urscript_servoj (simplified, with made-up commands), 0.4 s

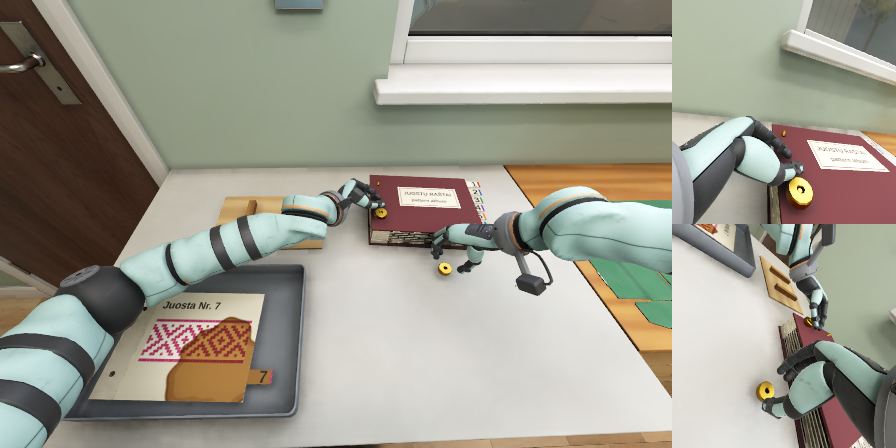R joints 82 91 -75 125 91 -42 24, 501 -229 39, 0 0 -100, 70 71 0, 35, tips 12 15 105, 17 63 105, 3 63 105. L joints 76 30 -58 90 34 -45 129, 638 -108 64, 11 -86 -50, -99 -13 0, 4, tips 18 -27 104, 14 -52 105, 5 -37 62. Torso joints 111. Base. Head -2 31. Camera 245 -3 455, 65 -3 -76, -3 -100 1
right: servoj([1.4300, 1.5970, -1.3091, 2.1759, 1.5854, -0.7314, 0.4222])
right: rq_move(145)
right: set_thumb([0.012, 0.015, 0.105])
right: set_index([0.017, 0.063, 0.105])
right: set_middle([0.003, 0.063, 0.105])
left: servoj([1.3296, 0.5259, -1.0203, 1.5631, 0.5876, -0.7865, 2.2455])
left: rq_move(241)
left: set_thumb([0.018, -0.027, 0.104])
left: set_index([0.014, -0.052, 0.105])
left: set_middle([0.005, -0.037, 0.062])
set_torso([0.111])
set_base([0.000, 0.000, 0.0000])
set_head([-0.0302, 0.5487])

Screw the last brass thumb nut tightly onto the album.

right: servoj([1.3882, 1.5702, -1.3191, 2.1564, 1.5247, -0.6939, 0.4366])
right: rq_move(144)
right: set_thumb([0.012, 0.016, 0.105])
left: servoj([1.3247, 0.5173, -1.0235, 1.5533, 0.5730, -0.7790, 2.2424])
left: rq_move(228)
left: set_thumb([0.006, -0.024, 0.104])
left: set_index([0.012, -0.053, 0.106])
set_base([0.000, 0.000, -0.0001])
